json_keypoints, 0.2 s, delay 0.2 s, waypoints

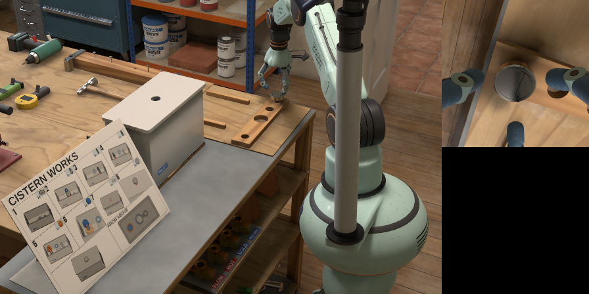R 403 -484 85, -1 -3 -100, 16 99 -3, 63, tips 0 -40 147, 34 20 146, -34 20 146. Base. Camera -378 1398 1162, 39 -74 -55, -88 -47 -1
{"arm": {"points": [404.8, -480.7, 205.0, 396.5, -525.1, 86.3, 409.8, -442.9, 83.8], "thumb": [0.0, -39.9, 146.7], "index": [34.0, 19.7, 146.5], "middle": [-34.2, 19.9, 146.4]}, "base": [0.0, 0.0, 0.000]}

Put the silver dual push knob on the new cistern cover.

{"arm": {"points": [406.0, -481.1, 180.1, 397.6, -525.6, 61.5, 411.0, -443.4, 58.9], "thumb": [0.0, -39.6, 146.9], "index": [34.3, 19.8, 146.5], "middle": [-34.6, 20.1, 146.4]}, "base": [0.3, 0.6, 0.001]}
